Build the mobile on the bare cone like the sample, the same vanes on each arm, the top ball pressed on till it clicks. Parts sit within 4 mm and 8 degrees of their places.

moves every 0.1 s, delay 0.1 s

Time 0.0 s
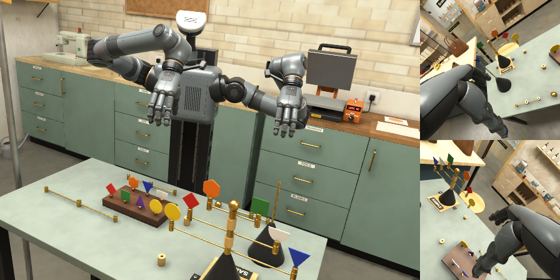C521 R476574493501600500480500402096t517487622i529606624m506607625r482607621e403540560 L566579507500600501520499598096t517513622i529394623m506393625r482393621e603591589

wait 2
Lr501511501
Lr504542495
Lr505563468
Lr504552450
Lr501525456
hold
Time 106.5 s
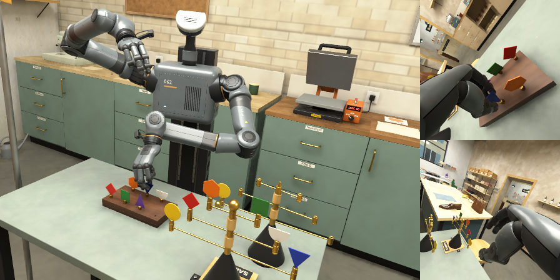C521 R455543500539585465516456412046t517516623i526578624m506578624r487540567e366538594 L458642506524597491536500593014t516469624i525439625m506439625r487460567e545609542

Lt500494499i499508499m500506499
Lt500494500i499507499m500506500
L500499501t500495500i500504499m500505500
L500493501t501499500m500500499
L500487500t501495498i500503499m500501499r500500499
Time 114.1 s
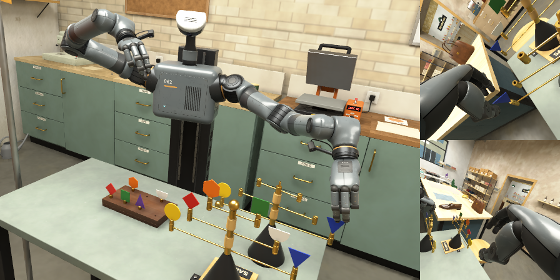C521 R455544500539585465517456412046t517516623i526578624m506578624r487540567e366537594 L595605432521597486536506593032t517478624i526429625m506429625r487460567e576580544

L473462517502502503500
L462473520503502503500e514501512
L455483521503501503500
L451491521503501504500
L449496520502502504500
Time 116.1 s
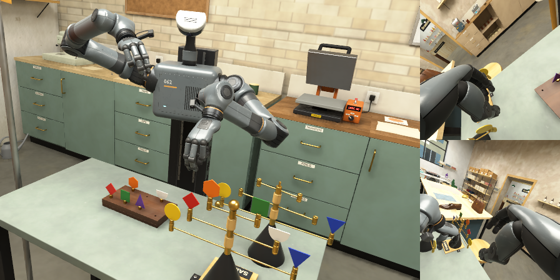C521 R455543500539585465517456412046t517516623i526578624m506578624r487540567e366537594 L494604474504600497543501590032t517478624i526429625m506429625r487460567e568599545

L452516517501501501500
L452517518501501502500e476506491
L452517517501500502500
L452518517501501501500
L454518517501501501500
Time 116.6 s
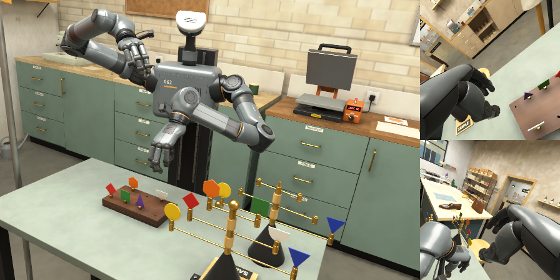C521 R455543500539585465517456412046t517516623i526578624m506578624r487540567e366538594 L468613484502600498544501590032t517478624i526429625m506429625r487460567e553603540

L453520517
L454521516501500502500
L454523516
L456523515500501501500
L461521513
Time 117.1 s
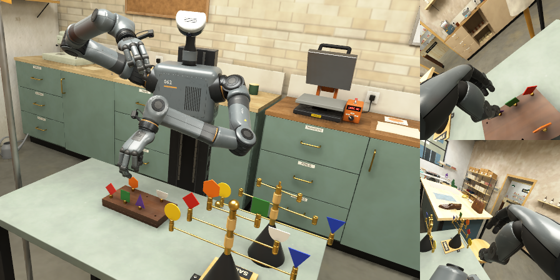C521 R455543500539585465516456412046t517516623i526578624m506578624r487540567e366538594 L443625493500600500545500590032t517478624i526429625m506429625r487460567e536607540

L469519510
L481512506
L493505503
hold
hold
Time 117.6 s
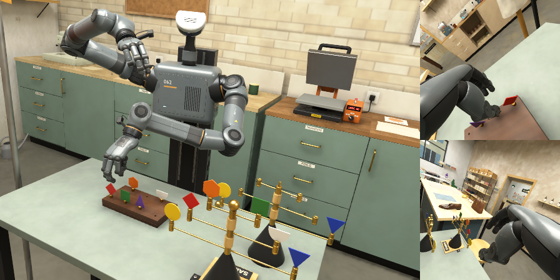C521 R455543500539585465516456412046t517516623i526578624m506578624r487540567e366538594 L434631496500600500545500589032t517478624i526429625m506429625r487460567e529608540

hold
hold
L495508502e499500500
L491517505e496503502
L490522506e494506505
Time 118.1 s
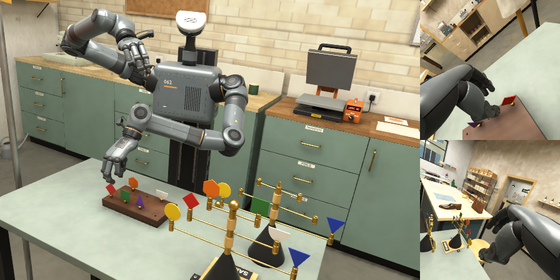C521 R455544500539585465517456412046t517516623i526578624m506578624r487540567e366538594 L432634497500600500545500589032t517478624i526429625m506429625r487460567e529609541

L491522505e495507505
L493521504e497506505
L495518503
L498511501
hold
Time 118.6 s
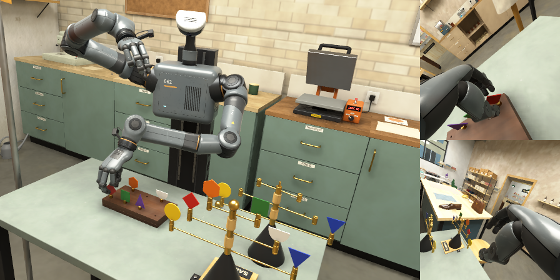C521 R455543500539585465517456412046t517516623i526578624m506578624r487540567e366537594 L429644499500600500545500589032t517478624i526429625m506429625r487460567e527612543

hold
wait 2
Lt500497500i500505500m500503500
Lt500494500i499507500m500505500
Li499507499m500505500
Lt500495500i499508499m500505500
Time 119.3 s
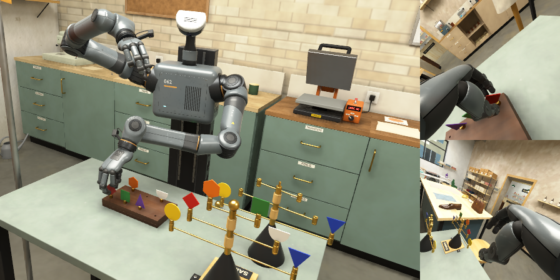C521 R455543500539585465516456412046t517516623i526578624m506578624r487540567e366537594 L429644498500600500545500589024t517474624i525435625m506432625r487460567e527612543

Lt500496500i499507500m500505500
Lt500496500m500505500
Lt500495500i499505500m500505500
Lt500495500i499507500m500505500
Lt500495500m500505500
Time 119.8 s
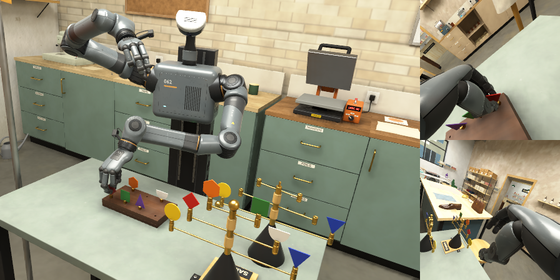C521 R455543500539585465516456412046t517516623i526578624m506578624r487540567e366537594 L429644498500600500545500589008t517467624i524444625m506441625r487460567e527612543

Lt500495500i500504499m500506500
L500498500t500495500m500506500
L500493500t500498500i500502500m500503500
L500486501t500496498i500504499m500501498r500500499
L501479501t500492497i499507498m500501498r500500497
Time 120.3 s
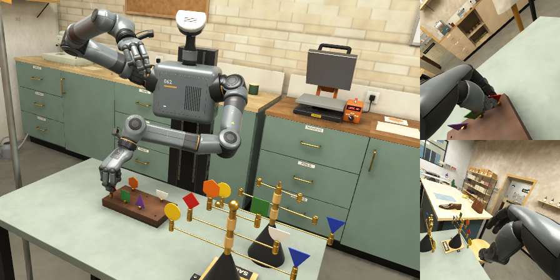C521 R455543500539585465516456412046t517516623i526578624m506578624r487540567e366537594 L429642498500600500545500589000t517463624i524447625m506446625r487460567e527611543

L504474502t501489496i499508497m500503497
L518468505500501500500i499506498r500500497
L531464506500502500500i499507498r500500497
L541465503501502500500m500503499r500500497e532494496
L546468498501502500500r500500497
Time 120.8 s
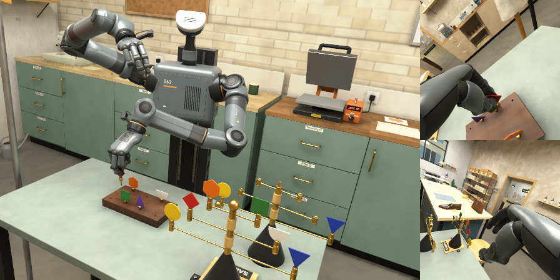C521 R455543500540585465516456412046t517516623i526578624m506578624r487540567e366537594 L438626500499600499546501589000t517462623i524449625m506446623r487460562e532609541

L547471493
L547473490500501499500i500505498r500499497
L548474487500501499500
L548475486
L548477485r500499498
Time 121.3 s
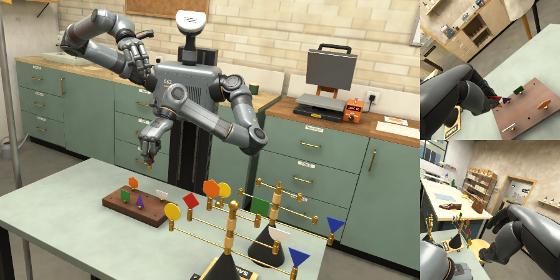C521 R455543500540585465516456412046t517516623i526578624m506578624r487540567e366537594 L463611495499600499548501587000t516463624i524451624m506446624r487459558e550606541

L548479484501501499500
L548480483
L548481482
L549482481
L549483481
